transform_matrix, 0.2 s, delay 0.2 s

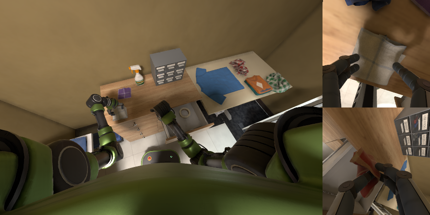R 455 -61 286, 67 -22 -71, 67 -23 71, 0, tips 0 -6 146, 12 6 148, -12 5 148. L 510 329 203, 0 -1 -100, 53 -85 1, 68, tips 0 43 145, 12 -42 147, -12 -42 147. Base. Camera 96 -4 1015, 45 -4 -89, -8 -100 0
right matrix: 0.320 0.670 0.670 0.455 0.947 -0.232 -0.220 -0.061 0.008 0.706 -0.709 0.286; gripper: 0.000; thumb: 0.000 -0.006 0.146; index: 0.012 0.006 0.148; middle: -0.012 0.005 0.148
left matrix: 0.848 0.530 -0.001 0.510 0.530 -0.848 -0.008 0.329 -0.005 0.006 -1.000 0.203; gripper: 0.068; thumb: 0.000 0.043 0.145; index: 0.012 -0.042 0.147; middle: -0.012 -0.042 0.147
base: 0.000 0.000 0.000

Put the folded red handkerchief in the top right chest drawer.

right matrix: 0.618 0.579 0.532 0.442 0.786 -0.452 -0.421 -0.155 -0.003 0.678 -0.735 0.280; thumb: 0.000 0.017 0.133; index: 0.012 -0.014 0.138; middle: -0.012 -0.015 0.137
left matrix: 0.848 0.530 -0.001 0.509 0.530 -0.848 -0.007 0.329 -0.004 0.006 -1.000 0.199; middle: -0.012 -0.043 0.146
